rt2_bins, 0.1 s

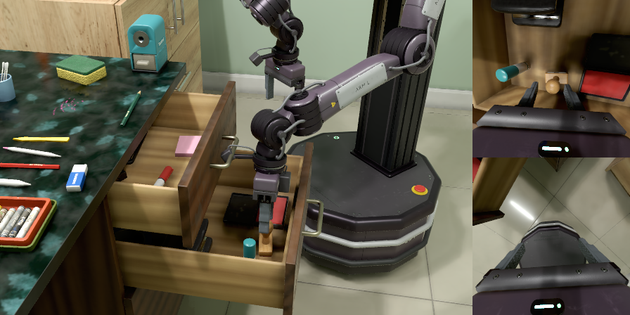R 307 -19 155, 0 0 -100, 0 -100 0, 110. L 575 271 78, 15 15 -98, -69 -69 -21, 52. Camera 1108 972 827, -46 -70 -55, -83 55 -1

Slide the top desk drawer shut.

0 128 128 128 128 128 128 0 127 126 140 125 123 132 227
